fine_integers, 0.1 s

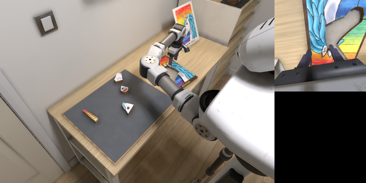R 671 -424 60, 1 0 -100, -10 99 0, 60. Base. Camera 188 458 842, 45 -49 -74, -74 -67 0
67100,-42403,6049,-1574,31318,-23,5963,0,0,0

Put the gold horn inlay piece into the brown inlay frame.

67524,-39284,6682,-3881,31113,-17,2948,-11,-14,0
